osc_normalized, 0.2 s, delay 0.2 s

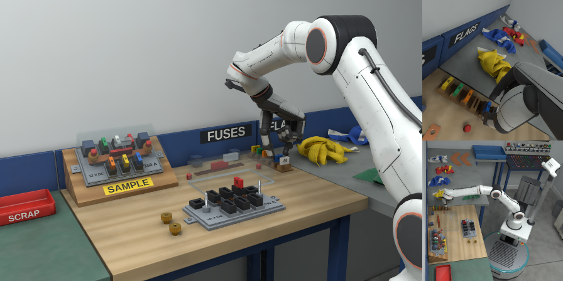R 264 -697 53, 0 0 -100, -82 -58 0, 18, tips 22 39 176, 22 93 178, 9 62 105, -14 57 94, -31 56 85. Base. Camera 310 536 415, 12 -96 -26, -99 -12 -2

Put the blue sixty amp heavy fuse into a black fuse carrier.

[0.000, -0.001, -0.009, 0.000, 0.000, 0.000, 0.85, 0.001, -0.001, 0.000, 0.004, -0.009, -0.001, 0.000, 0.000, 0.000, 0.000, 0.000, 0.000, 0.000, 0.000, 0.000, 0.000, 0.000, 0.000]
